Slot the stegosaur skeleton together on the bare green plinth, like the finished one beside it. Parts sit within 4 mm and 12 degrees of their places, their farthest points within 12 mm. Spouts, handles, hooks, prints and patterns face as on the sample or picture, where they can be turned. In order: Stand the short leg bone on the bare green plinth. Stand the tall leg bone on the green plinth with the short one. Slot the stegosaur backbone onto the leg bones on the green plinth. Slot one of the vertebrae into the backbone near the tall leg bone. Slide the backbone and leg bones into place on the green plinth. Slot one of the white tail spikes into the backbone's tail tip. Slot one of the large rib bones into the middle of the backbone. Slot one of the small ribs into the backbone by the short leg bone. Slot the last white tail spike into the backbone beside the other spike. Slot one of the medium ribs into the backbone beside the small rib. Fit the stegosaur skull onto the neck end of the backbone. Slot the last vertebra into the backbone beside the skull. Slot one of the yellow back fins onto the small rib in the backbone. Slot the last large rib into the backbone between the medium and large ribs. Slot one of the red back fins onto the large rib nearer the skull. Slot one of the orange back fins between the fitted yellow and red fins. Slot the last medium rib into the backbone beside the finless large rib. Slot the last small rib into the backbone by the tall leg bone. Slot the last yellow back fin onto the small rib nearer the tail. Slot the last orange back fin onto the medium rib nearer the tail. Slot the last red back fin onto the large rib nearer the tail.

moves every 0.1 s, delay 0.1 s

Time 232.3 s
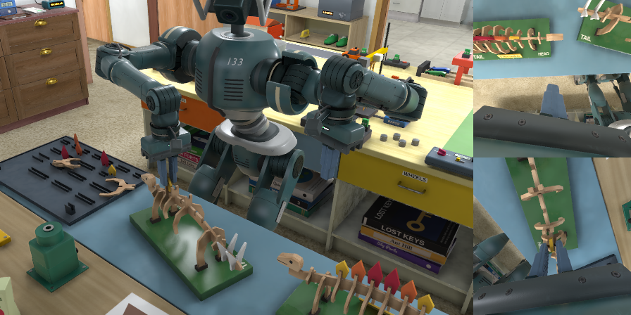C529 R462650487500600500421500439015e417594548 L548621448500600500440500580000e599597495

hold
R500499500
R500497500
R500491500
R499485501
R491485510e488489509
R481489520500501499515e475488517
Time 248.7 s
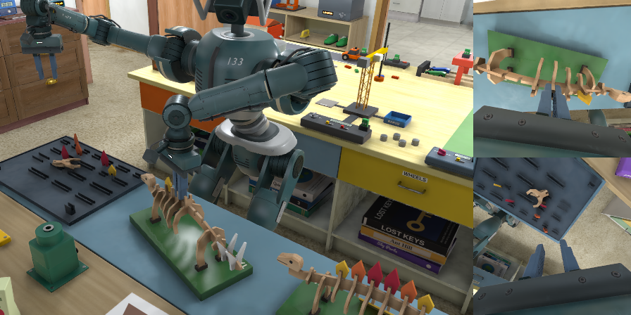C529 R355620588500600499401500483029e383599650 L469653474499600499440500580005e542576478

L500500500
hold
hold
hold
L500498499
L500496500
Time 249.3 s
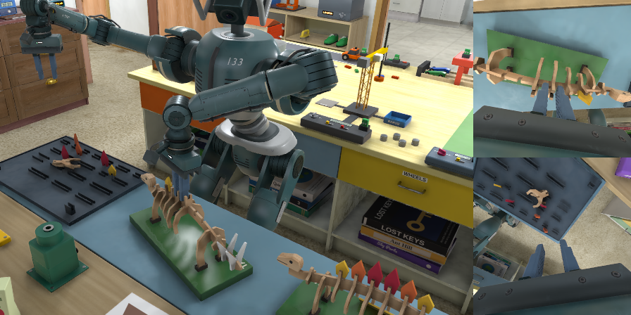C529 R355620588500600499401500483029e383599650 L469653474499600500440500580015e542576478

L500491500e500493503
L500485500
L500478499
L500473500
L500477500
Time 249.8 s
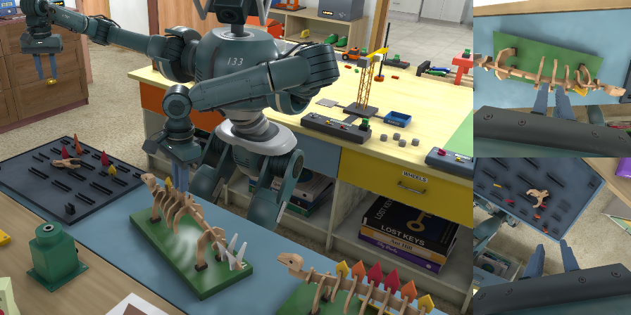C529 R355620588500600499401500483029e383599650 L469647474499600500440500580015e543573480

L499484500
L500493500
L500497500
hold
hold
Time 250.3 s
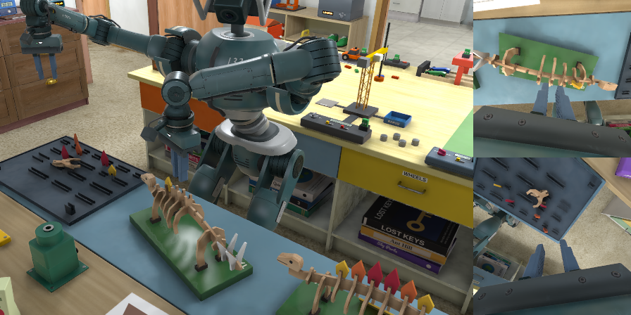C529 R355620588500600499401500483029e383599650 L469639474499600500440500580015e544570481

hold
B500498499
B500494497
B500489495
B499484493
B499480491
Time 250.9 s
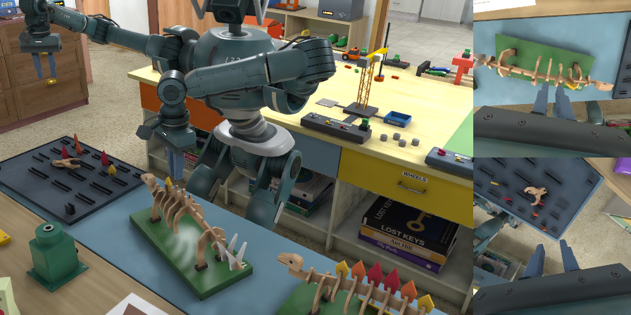C529 R353620591500600499401500484029e382599652 L466639476499600500441500581015e541570482

B499476489
B499472487
B499469486
B499467485
B498465484
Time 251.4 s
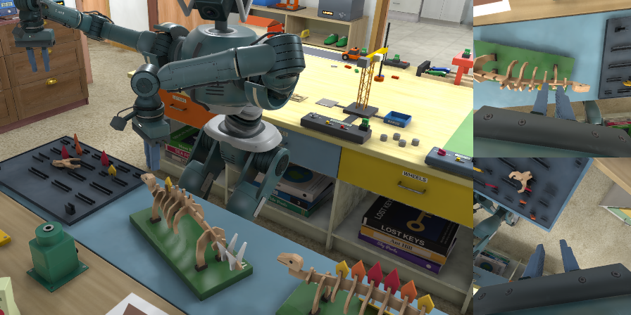C529 R342620607500600499401500488029e374599666 L450639487499600500445500583015e526570489

B498463482
B498461482
B499461482
B499461482
B498462482
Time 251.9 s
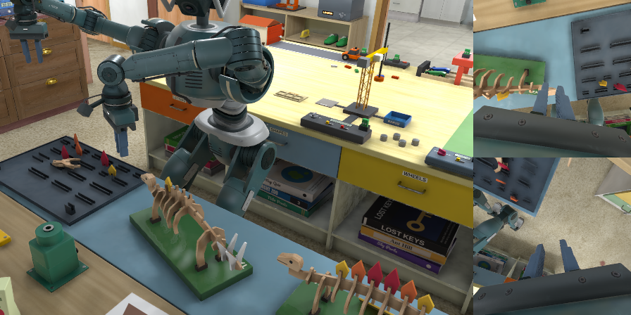C529 R327620630500600499400500495029e364599686 L427639504500600500450500587015e504570500

B498463483
B498464484
B499466485
B499469486
B499473487
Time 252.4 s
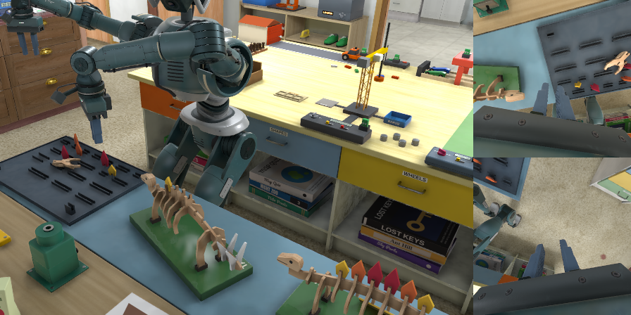C529 R315620653500600499400500501029e355599707 L407639521500600500455500590015e484570513

B499477489
B499481491
B499485493
B500489495
B500493497
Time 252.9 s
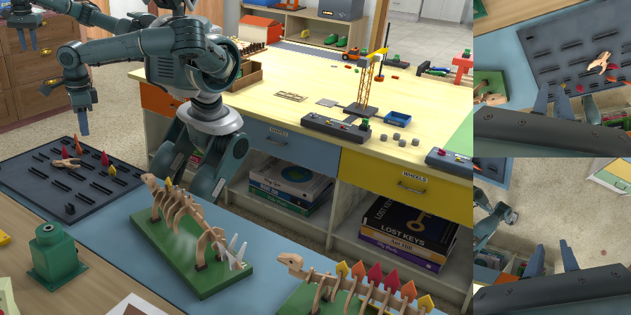C529 R309620666500600499400500504029e350599720 L397639531500600500459500591015e471570521

hold
hold
hold
hold
hold
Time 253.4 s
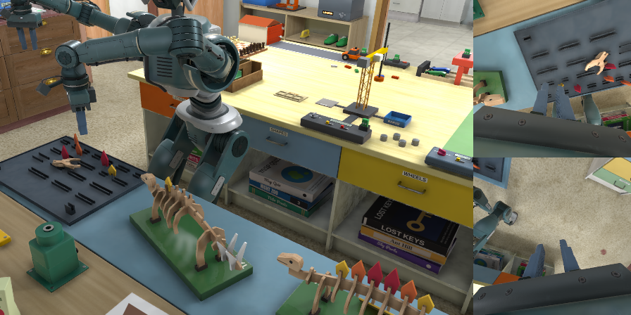C529 R309620667500600499400500505029e349599722 L396639532499600500459500591015e470570522

L497499503500502500500
L494499507500505500500
L489503514500509500500
L485509519500512500500
L480515523500515500500
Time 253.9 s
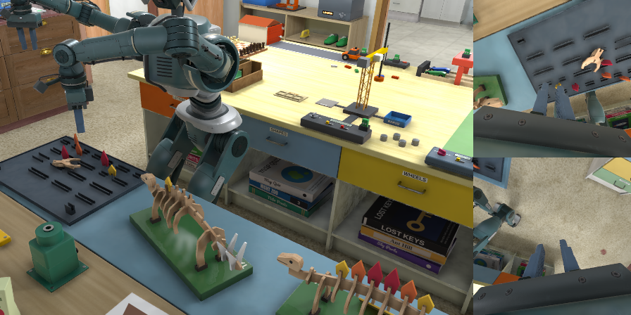C529 R309620667500600499400500505029e349599722 L393640536499600500467500595015e467570523

L477519526500517500500
L477522529500518500500
L477522529500518500500
L476522528500518501500
L476523528500518501500e469512513
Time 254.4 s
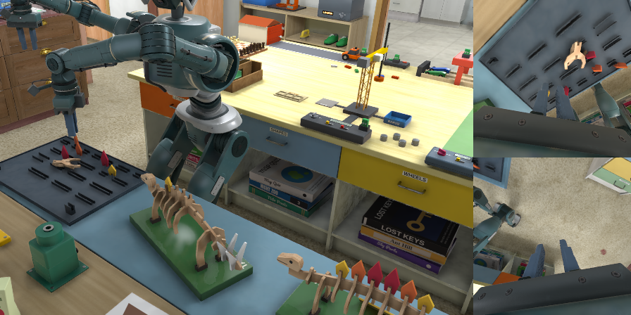C529 R309620667500600499400500505029e349599722 L381650550500600500498500600015e452575526

L476523529500518500500e469513515
L477523528500518500500e469515516
L478523527500518500500
L479521525500517501500
L482518522500514501500
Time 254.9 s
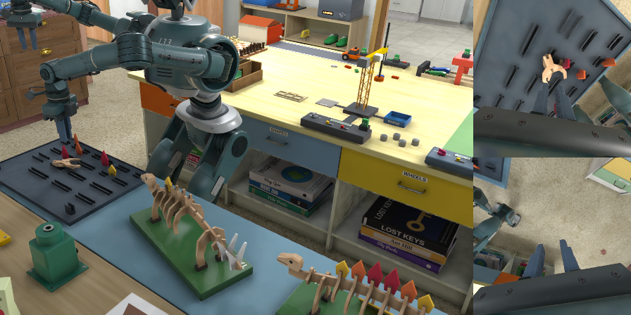C529 R309620667500600499400500505029e349599722 L369662565500600500531500595015e436583534

L485515518500511500500
L489511513500508500500
L493508509500506500500
L496504504
hold
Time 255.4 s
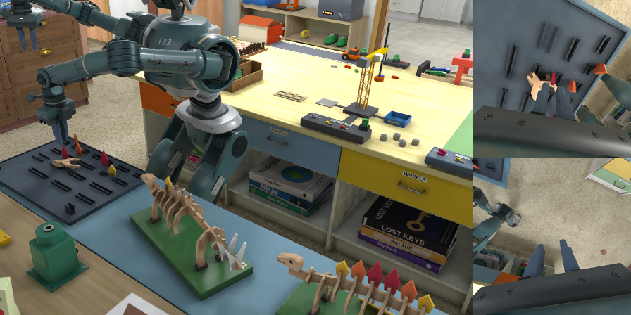C529 R309620667500600499400500505029e349599722 L363669573500600500546500589015e427589541

L500500500
hold
hold
L500503500500500501500
L500507501
L501511501
